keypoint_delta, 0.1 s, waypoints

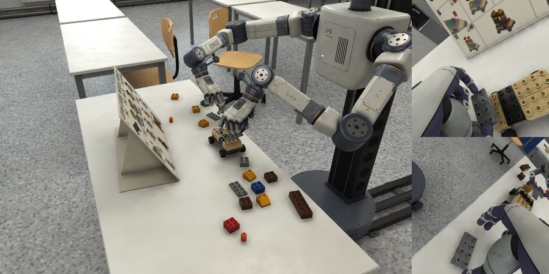R 17 646 1269, 0 100 0, 61 0 -79, 76, tips 15 1 124, 24 92 125, 7 92 125, -10 40 66, -21 39 60. L 80 610 986, 0 100 0, 87 0 50, 36, tips 16 -12 112, 15 -81 112, 6 -45 63, -10 -43 57, -22 -41 52. Base. Camera 1455, -1 53 85, 100 2 0

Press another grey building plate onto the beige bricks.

R500500500498500506502500497t500500500i500501500m500500500r500500499l499500500 L490506528487500490510500513t501479495i503519495m500500501r500499499l500500499 B499500500
